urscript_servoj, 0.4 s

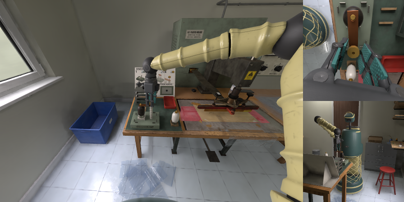R joints 131 20 59 103 -54 -71 -8, 677 34 193, -1 -1 -100, 96 -29 0, 35. Torso joints 454. Head 3 34. Camera 139 4 571, 82 4 -57, 5 -100 0
servoj([2.2825, 0.3481, 1.0238, 1.7914, -0.9404, -1.2415, -0.1348])
rq_move(174)
set_torso([0.454])
set_head([0.0517, 0.6010])

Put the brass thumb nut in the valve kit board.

servoj([2.3393, 0.3139, 0.9473, 1.7929, -0.8751, -1.1834, 0.2715])
rq_move(207)
set_torso([0.455])
